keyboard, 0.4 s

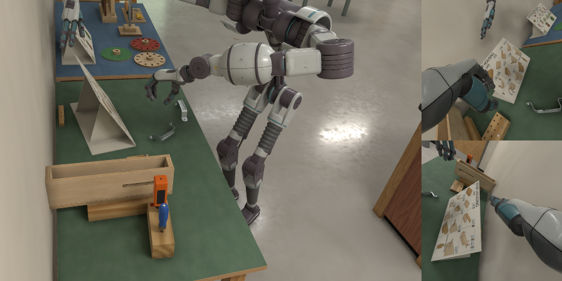R -507 740 1628, -3 100 1, 3 1 -100, 35, tips 73 128 91, 38 178 119, 6 189 125. L -97 808 1325, -21 98 6, 94 22 -27, 31, tips 21 -32 153, 30 -84 155, 6 -83 154. Base. Camera 1888, 8 60 80, 99 -13 0

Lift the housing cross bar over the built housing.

R> a13 f5 w84 i3 e2
